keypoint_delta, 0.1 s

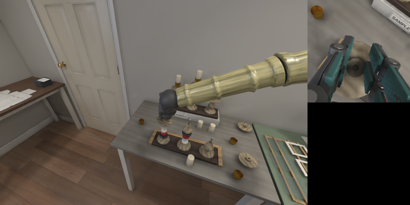R 63 465 540, -1 82 58, 100 0 1, 26. Base. Camera 695, 0 58 82, 100 0 0

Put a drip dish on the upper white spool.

R500521500525499500473499500 B500500500
